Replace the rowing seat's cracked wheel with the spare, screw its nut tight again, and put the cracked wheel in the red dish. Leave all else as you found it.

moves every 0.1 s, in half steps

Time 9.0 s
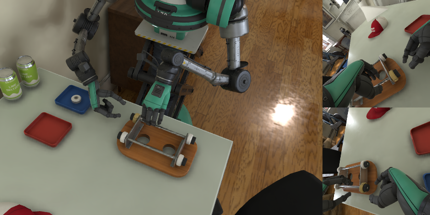C547 R481693425593536495471565429019t515523625i515570626m506543574r490540566l479539560e432676529 L508687414500600500538500592023t515472625i521434625m504434625r488434622l472432609e590678461

Re510506502
Re536520500
R500500500500502500500e561530497
Re574534495
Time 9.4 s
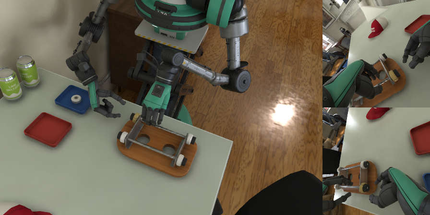C547 R481693425593536494471565429019t515523625i515570626m506543574r490540566l479539560e439679529 L508687414500600500538500592023t515472625i521434625m504434625r488434622l472432609e590678461

R498500499e577528492
Re577524488
Re571518486
hold
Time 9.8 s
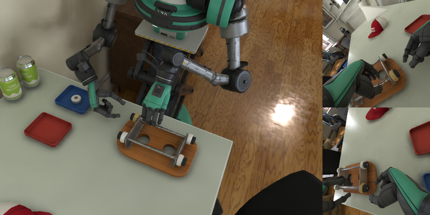C547 R481693425593536494471565429019t515523625i515570626m506543574r490540566l479539560e454684527 L508687414500600500538500592023t515472625i521434625m504434625r488434622l472432609e590678461

hold
hold
R507504498 L500514500
R514508497e495498502 L501528498
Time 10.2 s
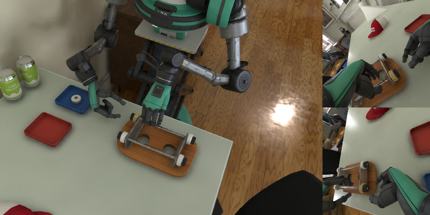C547 R481694425593536494471565429019t515523625i515570626m506543574r490540566l479539560e456685526 L508689414500600500538500592023t515472625i521434625m504434625r488434622l472432609e590678462

R519510494e490498503 L503540499
R522510493e489498502 L503542499
R522512493e491498501 L500542500
R520512492e489498500 L500536500
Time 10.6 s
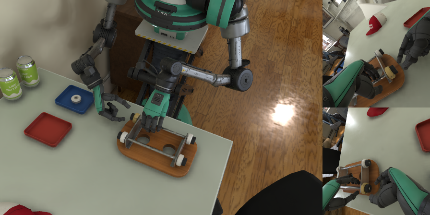C547 R486696423593536494471565429019t515523625i515570626m506543574r490540566l479539560e454684526 L508697413500600500539500592023t515472625i521434625m504434625r488434622l472432609e593678465

R515508495e487498500 L500528500500498500500
R511506498e487498502 L500520500
R507502498 L499510502
hold
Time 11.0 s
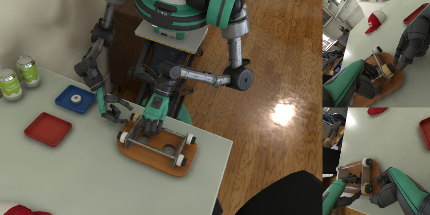C547 R488698423593536494471565430019t515523625i515570626m506543574r490540566l479539560e452684526 L508701413500600500538500593023t515472625i521434625m504434625r488434622l472432609e594679466

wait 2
L500500500
L500506500
L500510500
L500514500
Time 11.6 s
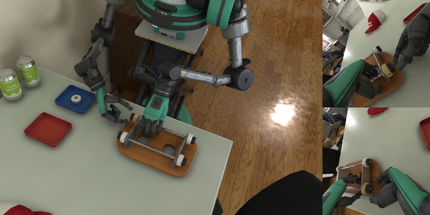C547 R488698423593536494471564429019t515523625i515570626m506543574r490540566l479539560e452684526 L508702413500600500538500593023t515472625i521435625m504435625r488434622l472432609e594679467

L500518500
L500524500
L500526500i500499500m500499500
L502528501
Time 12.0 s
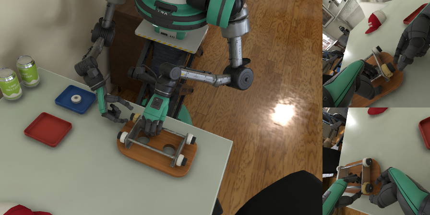C547 R488697423593536494471564429019t515523625i515570626m506543574r490540566l479539560e452684526 L508702413499600500538500593023t514473624i521435625m504435625r488434622l472432609e594679467

Lt501499500
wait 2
R505502491 L502528501
R513502488498498499500 Lt501494499i500502500m500501500
R516502487e499498491 Lt502488497i500505499m500502499
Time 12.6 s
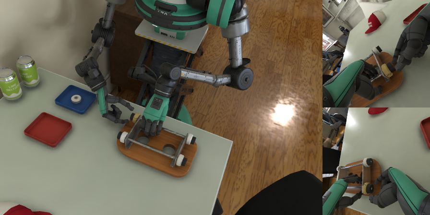C547 R489698422593536494471564429019t515523625i515570626m506543574r490540566l479539560e452684526 L508702413499600500538500593023t514473624i521435625m504435625r488434622l472432609e594679467

R514502490500500500500e491496495 Lt502484496i500507498m500503499
R509502493
R506500496 L502528505t501494498
R503500497 L504528508t499513504i500495503m500495503
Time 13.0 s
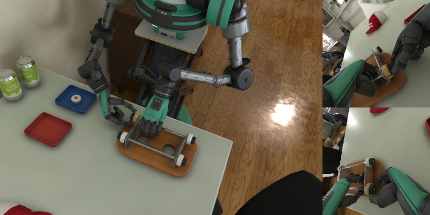C547 R491698421593536494471564429019t515523625i515570626m506543574r490540566l479539560e451684525 L508702412498600498537502593004t516458620i521439623m504439623r488434622l472432609e594679467

L504528508i500494503m500493503
Rt500505500i500497500 L504530508i500493503m500492503
Rt500507500i500494500 Lt499512503i501492503
Lt498514503i501492503m500493503
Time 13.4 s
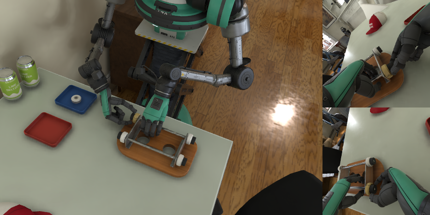C547 R491698421593536494471564429014t515526625i515567626m506543574r490540566l479539560e451684525 L508702412498600498537503593011t516463622i521438624m504436624r488434622l472432609e594679467

Rt500501500i500494500 Lt498516503i501491503
L502534505t498516503i501490503m499494503
Rt501518495i502484495m500500499r500500499l500500499 Lt498516503i501490502m499494502
Rt504534487i506469486m500500497r500500497l500500497 L502534505t498517503i501489502m499493502
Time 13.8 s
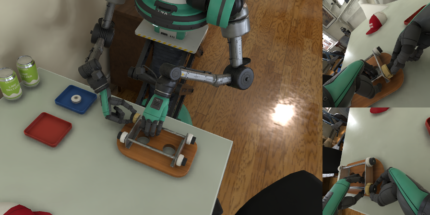C547 R491698421593536494471564429010t515528625i515563626m506543574r490540565l479539559e451684525 L508702413498600498537503593016t516467623i521438625m504435625r488434622l472432609e594679467

Rt506544477i509460476 L502532505t498518503i501488502
Rm500500497r500500497l501501497 Lt498519503i501487502
Rt505544477i509460476m500500497r500500497 Lt498520503m500494503
Rm500500497r500500497l501501498 L503532503t498520503i501488502
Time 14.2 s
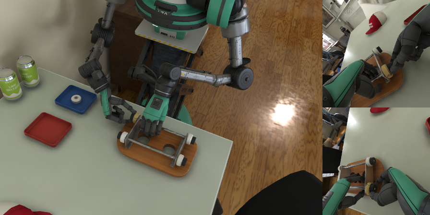C547 R492698421593536494471564429008t516530624i515563625m506544570r490540561l479540556e451684525 L508702413499600498537502593020t515468624i521434625m504433625r488434622l472432609e594679467

Rt505542478i509459476m500500497r500500497l500500498 Lt498521503
Lm500495502
Rm500500497r500501497l500500498 Lt498521502i500497500
R498500495495500502500 Li499507499
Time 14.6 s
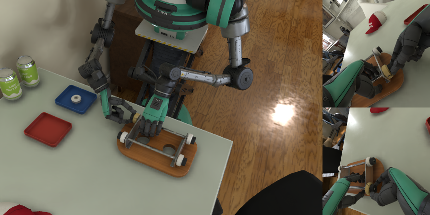C547 R492698421593536494471564429008t516530624i515563625m506544566r490540558l479540553e451684525 L508702412499600499537501593025t515470624i522426627m504434625r488434622l472432609e594679467

R497500497485500507500m500500497l500501498 Lt498521502i499508499
R499500497477500511500t504543478r499501499 Li500506499
R499500497472502511500 Lt497522502i500503499m500495502
R499498497472502511500t503542478m500501498r500501499l500501499
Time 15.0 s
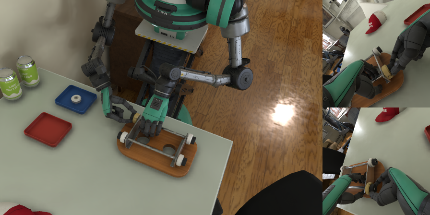C547 R492698421591541489467550420008t518530624i515564625m506544564r490541557l478541552e452684529 L508702412499600499537501593022t515470624i521433626m504434625r488434622l472432609e594679467

R499498497472500511500
R498498495472500511500 Lt497523502i500502500
R498496495471502511500i509458476r499501499
R497494497470502512500
